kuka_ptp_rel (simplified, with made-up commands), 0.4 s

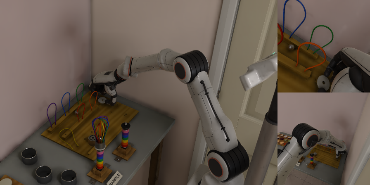R joints 25 39 88 32 23 -58, 749 -245 5, 2 -1 -100, 100 -8 2, 20, tips 24 37 154, 24 95 156, 9 62 103, -14 57 92, -30 56 83. Torso joints 510. Base. Camera -148 1135 1395, 36 -69 -63, -86 -50 6

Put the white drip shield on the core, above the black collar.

PTP_REL {A1 0.01, A2 -0.60, A3 -0.08, A4 -1.25, A5 0.62, A6 1.00}
GRIP(3.0)
SET_thumb({thumb_x 0.9, thumb_y 2.4, thumb_z -0.9})
SET_index({index_x 0.9, index_y -2.6, index_z -0.2})
SET_middle({middle_x 0.0, middle_y 0.1, middle_z -4.6})
SET_ring({ring_x 0.1, ring_y 0.0, ring_z -5.0})
SET_little({little_x 0.1, little_y 1.1, little_z -3.2})
